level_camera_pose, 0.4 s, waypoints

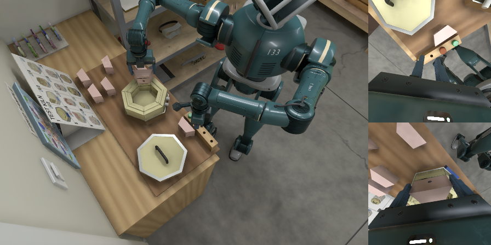R -178 908 736, 0 100 0, 100 0 7, 95. L 69 880 452, 0 100 0, 17 0 99, 27. Base. Camera 1872, 1 89 46, 100 -2 0
R455727434500600500600500507095 L517720363500600500517500599027 B500500500

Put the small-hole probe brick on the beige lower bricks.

R455728434500600500600500508085
